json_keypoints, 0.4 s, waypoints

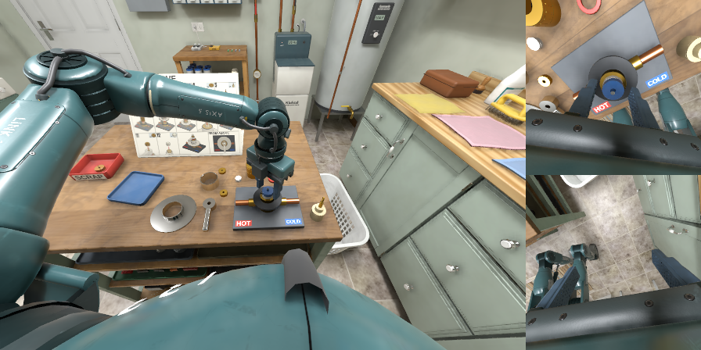R 311 -438 256, 0 0 -100, 0 -100 0, 110. L 420 52 94, -1 1 -100, -54 -84 0, 49. Base. Head 10 46. Camera 109 14 469, 69 12 -72, 17 -99 0
{"right": {"points": [310.9, -438.5, 375.6, 311.0, -373.4, 255.6, 311.0, -503.4, 255.6]}, "left": {"points": [421.1, 50.8, 213.8, 401.4, 23.2, 93.7, 438.5, 80.9, 93.9]}, "base": [0.0, 0.0, 0.000], "head": [0.169, 0.798]}

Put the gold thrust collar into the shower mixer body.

{"right": {"points": [311.0, -438.3, 375.7, 311.0, -373.3, 255.7, 311.0, -503.3, 255.7]}, "left": {"points": [425.9, 58.2, 231.1, 407.4, 32.3, 111.0, 442.3, 86.7, 111.3]}, "base": [-0.2, 0.1, 0.000]}
